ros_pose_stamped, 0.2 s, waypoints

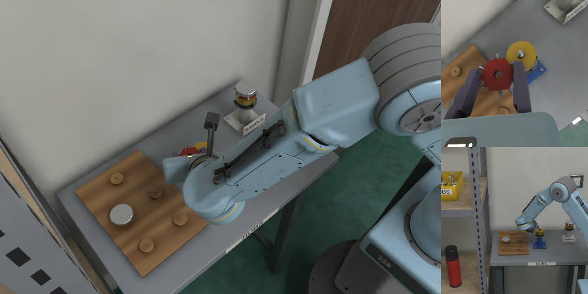R 369 -428 148, -42 -71 -57, -86 52 -1, 46. Camera 650 -51 805, -39 -45 -80, -75 66 0
pose: {position: {x: 0.3695, y: -0.4278, z: 0.1483}, orientation: {x: 0.434, y: -0.771, z: 0.232, w: 0.404}}
gripper: {position: 0.0460}

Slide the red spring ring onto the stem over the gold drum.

pose: {position: {x: 0.3680, y: -0.4279, z: 0.1483}, orientation: {x: 0.435, y: -0.771, z: 0.232, w: 0.404}}
gripper: {position: 0.0368}
